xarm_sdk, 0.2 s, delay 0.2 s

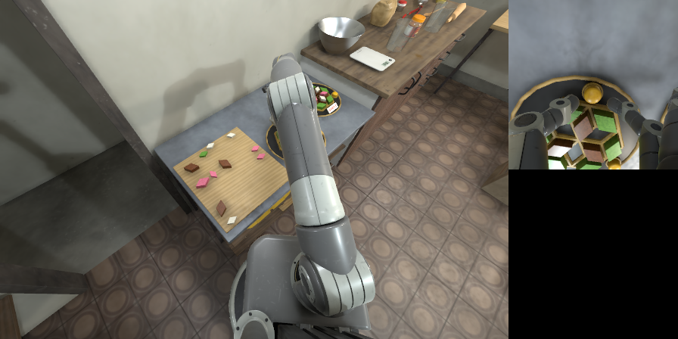R 783 87 57, 4 -2 -100, 85 -53 5, 43, tips 0 -34 176, 30 118 163, 0 32 178, -30 119 161. Camera 9 162 783, 53 4 -84, 7 -100 0
arm.set_servo_cartesian([783.1, 87.1, 57.4, 177.3, -0.2, 58.2])
arm.set_gripper_position(238)
arm.move_thumb(0.0, -34.1, 176.5)
arm.move_index(30.3, 118.3, 162.6)
arm.move_middle(0.0, 31.8, 178.5)
arm.move_ring(-30.3, 119.2, 161.2)

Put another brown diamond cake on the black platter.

arm.set_servo_cartesian([783.3, 87.3, 69.5, 177.4, -0.1, 58.2])
arm.set_gripper_position(245)
arm.move_thumb(0.0, -35.0, 176.4)
arm.move_index(30.3, 124.7, 156.8)
arm.move_middle(0.0, 32.4, 178.4)
arm.move_ring(-30.3, 124.2, 157.2)
